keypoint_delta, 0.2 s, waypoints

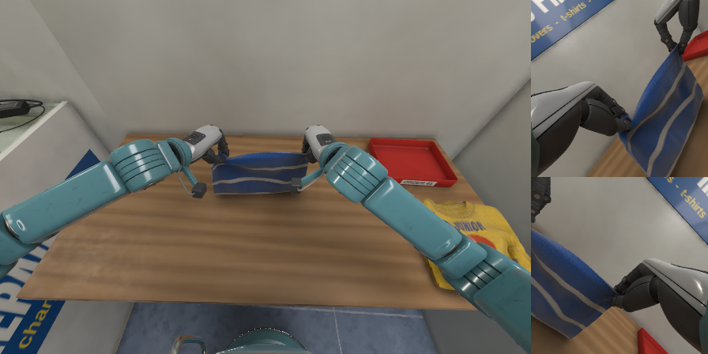R 108 380 393, -4 90 44, -8 -44 89, 0, tips 15 40 125, 22 50 126, 3 47 124. L -110 381 391, 19 90 40, -38 44 -82, 0, tips 17 -38 125, 22 -53 127, 6 -49 125. Base. Head 0 50. Camera 581, 0 77 64, 100 0 0

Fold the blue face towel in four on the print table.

R501521475500500500500500500t505537480i495474486m502489494 L499521476498500500498500500t502461480i497528486m499510494 B500499500 E500499
